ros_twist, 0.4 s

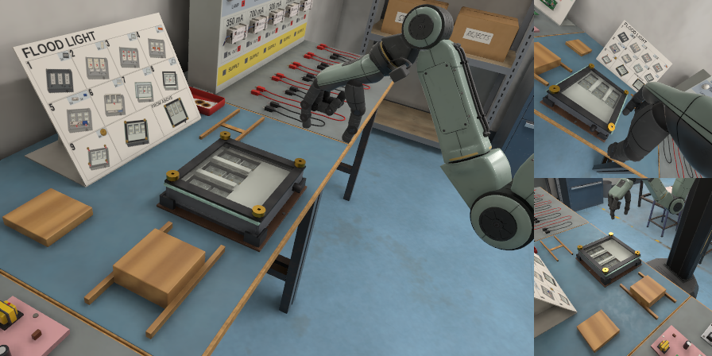R 527 -40 183, 1 0 -100, 98 17 1, 45, tips 19 12 149, 19 100 150, 8 53 89, -13 49 79. Base. Camera 215 692 576, 42 -71 -57, -80 -58 13

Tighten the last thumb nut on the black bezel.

twist: {linear: {x: -0.055, y: 0.006, z: 0.065}, angular: {x: 0.00, y: 0.00, z: 0.00}}
gripper: {position: 0.046}
thumb: {thumb_x: 0.000, thumb_y: 0.000, thumb_z: 0.000}
index: {index_x: 0.000, index_y: 0.000, index_z: 0.000}
middle: {middle_x: 0.000, middle_y: 0.000, middle_z: 0.000}
ring: {ring_x: 0.000, ring_y: 0.000, ring_z: 0.000}
cmd_vel: {linear: {x: 0.000, y: 0.000}, angular: {z: 0.000}}
